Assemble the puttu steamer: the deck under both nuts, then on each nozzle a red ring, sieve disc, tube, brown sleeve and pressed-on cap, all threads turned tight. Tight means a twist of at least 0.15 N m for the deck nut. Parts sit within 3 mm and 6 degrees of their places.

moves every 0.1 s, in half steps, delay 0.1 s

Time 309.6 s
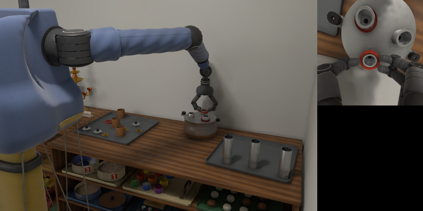C519 R574673721500600500402500521044t500464660i515531660m485530660e536543625

R496516498
R496512498t500505498i500495498m500497499
R496506498
hold
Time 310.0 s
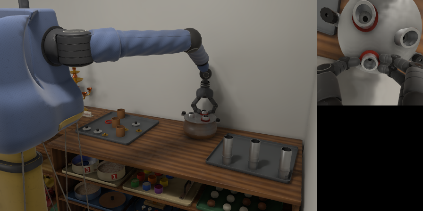C519 R574676721500600500402500521044t500464660i515531660m485530660e536545626

hold
hold
Rt500503499i500497499m500498500
R499494498t500501500i500499500m500499500
R499490498t500498503i500502500m500502500
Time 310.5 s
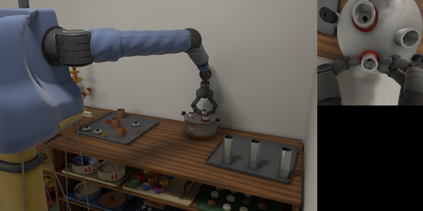C519 R574676721500600500402500521045t500464661i515531660m485530660e536545626

R496484498t500497504i500503500m500503500
R493466498t500495507i500505502m500505501
R490448500t500490513i500513515m500513515
R474436504t500490512i500514517m500515517
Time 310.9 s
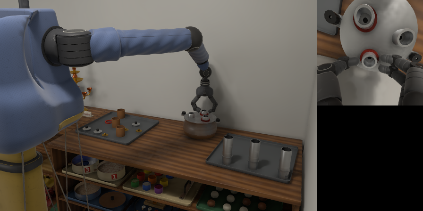C519 R573670721500600500402500521056t500458669i515537665m485536664e537541624

R450436509t500493508m500511514
R419450515t500496503e493470508
R395470522t500497502e487480517
R376492527498498501500t500501499e483496525
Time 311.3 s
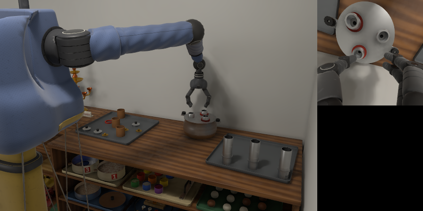C519 R558660724501600501402501521076t500449678i515548678m485547678e537534623

R368504530e479508533
R367516528t500502499e477518537
R367518528e476520538
R368520527e470524544
